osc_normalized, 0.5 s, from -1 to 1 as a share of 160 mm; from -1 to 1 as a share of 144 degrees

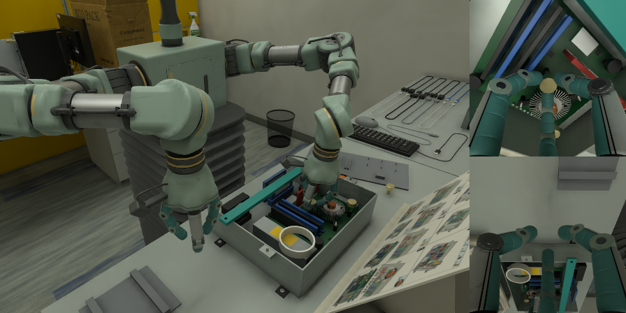R 491 -303 187, 0 0 -100, -87 49 0, 32, tips 0 -24 147, 21 12 147, -21 12 147. L 513 59 65, -10 -1 -100, -93 35 9, 18, tips 0 18 146, 15 -7 146, -14 -9 146. Base. Camera 833 -525 587, -62 59 -51, 70 72 -2

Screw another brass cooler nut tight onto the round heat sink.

[0.000, 0.000, 0.000, 0.000, 0.000, 0.000, 0.55, 0.000, 0.000, 0.000, 0.000, 0.000, 0.000, 0.000, 0.000, 0.000, -0.002, -0.003, -0.005, 0.000, 0.000, 0.000, 0.71, 0.000, 0.105, 0.049, 0.127, -0.075, 0.071, -0.137, -0.064, 0.069, 0.000, 0.000, 0.000]
